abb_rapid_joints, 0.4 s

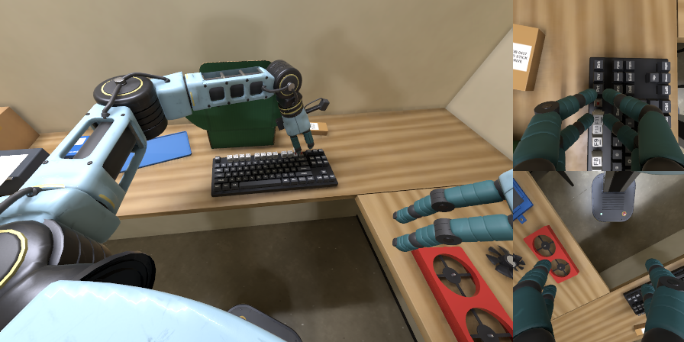R joints 118 51 -72 127 129 -108 -4, 284 -152 1255, 0 0 -100, 0 100 0, 112, tips 19 -66 131, 19 66 131, -19 66 131, -19 -66 131. L joints 92 34 -92 80 -83 67 -103, 589 90 1064, 19 -33 -93, -86 -52 0, 6, tips 19 12 129, 19 -9 129, -19 -13 130, -19 13 130. Torso joints 779. Base. Camera 124 32 1475, 58 27 -77, 42 -91 0
T_ROB_R: MoveAbsJ [117.6,51.1,-72.1,127.4,129.4,-108.2,-4.2], vmax, fine, tool0;
T_ROB_R: g_MoveTo 111.7;
T_ROB_R: Set_thumb [18.6,-65.9,131.1];
T_ROB_R: Set_index [18.6,65.8,131.2];
T_ROB_R: Set_middle [-18.6,65.7,131.2];
T_ROB_R: Set_ring [-18.6,-65.7,131.2];
T_ROB_L: MoveAbsJ [91.9,33.5,-92.5,80.3,-83.2,67.0,-103.1], vmax, fine, tool0;
T_ROB_L: g_MoveTo 5.6;
T_ROB_L: Set_thumb [18.6,12.4,129.4];
T_ROB_L: Set_index [18.6,-9.4,128.7];
T_ROB_L: Set_middle [-18.6,-13.5,130.2];
T_ROB_L: Set_ring [-18.6,13.3,130.0];
Set_torso [779.1];
Set_base [0.0,0.0,0.0];

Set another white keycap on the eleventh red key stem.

T_ROB_R: MoveAbsJ [117.5,51.1,-72.2,127.4,129.4,-108.2,-4.3], vmax, fine, tool0;
T_ROB_R: Set_thumb [18.6,-65.8,131.2];
T_ROB_R: Set_index [18.6,65.7,131.2];
T_ROB_L: MoveAbsJ [91.5,33.4,-92.7,80.1,-83.6,66.5,-103.2], vmax, fine, tool0;
T_ROB_L: g_MoveTo 0.0;
T_ROB_L: Set_thumb [18.6,8.4,128.4];
T_ROB_L: Set_index [18.6,-3.4,126.7];
T_ROB_L: Set_middle [-18.6,-2.5,126.2];
T_ROB_L: Set_ring [-18.6,2.3,126.0];
Set_base [0.2,0.1,0.0];
